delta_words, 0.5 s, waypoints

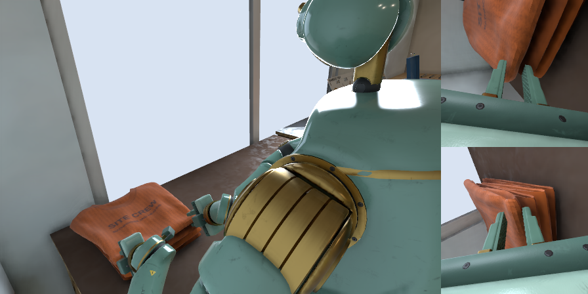R -114 551 718, -57 57 60, 39 82 -41, 25. L -279 549 558, -57 57 59, 39 82 -41, 25. Base. Camera 632, -2 39 92, 100 5 0

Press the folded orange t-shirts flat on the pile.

R right 23 up 5 near 23 tipaway 0 open 1 L right 22 up 6 near 23 tipaway 0 open 3 B500500500
